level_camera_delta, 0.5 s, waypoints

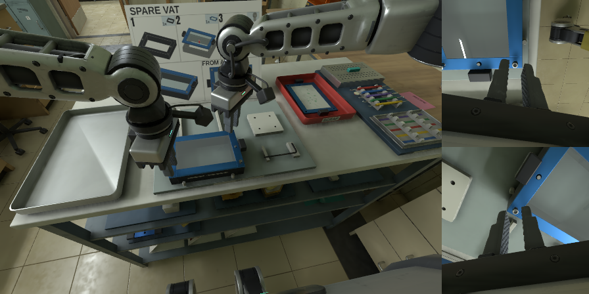R 29 334 354, 0 100 0, -56 0 -83, 18. L -111 334 222, 0 100 0, -8 0 -100, 18. Base. Head -10 50. Camera 412, 0 77 64, 100 0 0

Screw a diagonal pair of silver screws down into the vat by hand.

R500512500500492500500 L499513500499494499500 B500500500
